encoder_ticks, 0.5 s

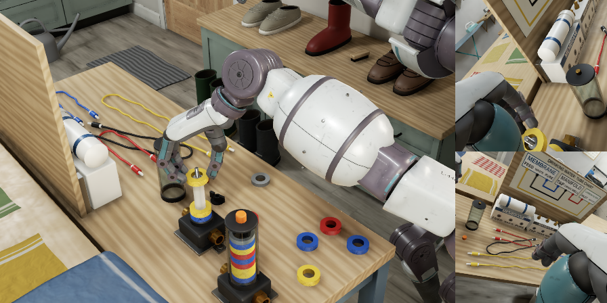R joints 149 86 -60 131 -83 108 -127, 450 -401 343, 0 0 -100, 99 -16 0, 119, tips 21 -14 152, 30 130 154, 6 130 155. L joints 126 27 -73 95 70 -78 37, 815 -52 171, 0 1 -100, -87 49 0, 35, tips 21 -29 153, 30 -84 155, 6 -85 155. Torso joints 315. Camera 1127 786 859, -34 -74 -59, -89 45 -5
3739,3028,1370,3541,1105,3277,598,119,21,-14,152,30,130,154,6,130,155,3476,2356,1219,3125,2840,1160,2471,35,21,-29,153,30,-84,155,6,-85,155,315

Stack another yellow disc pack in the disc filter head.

3741,3027,1371,3540,1106,3278,597,119,21,-14,152,30,130,154,6,130,155,3430,2369,1192,3149,2793,1202,2489,21,22,-38,151,30,-78,153,6,-82,154,314
